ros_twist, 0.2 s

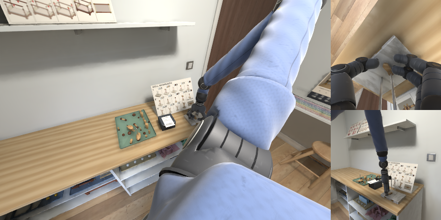R 262 -794 43, 3 -8 -100, 99 16 2, 29, tips 0 -26 158, 15 26 160, -15 25 160. Base. Head -56 40. Camera 99 -80 724, 43 -63 -64, -83 -56 0

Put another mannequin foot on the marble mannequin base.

twist: {linear: {x: -0.009, y: 0.019, z: -0.003}, angular: {x: 0.19, y: 0.07, z: -0.09}}
gripper: {position: 0.029}
thumb: {thumb_x: 0.000, thumb_y: 0.000, thumb_z: 0.000}
index: {index_x: 0.000, index_y: 0.000, index_z: 0.000}
middle: {middle_x: 0.000, middle_y: 0.000, middle_z: 0.000}
cmd_vel: {linear: {x: 0.000, y: 0.000}, angular: {z: 0.00}}
head: {pan: 0.00, tilt: 0.00}
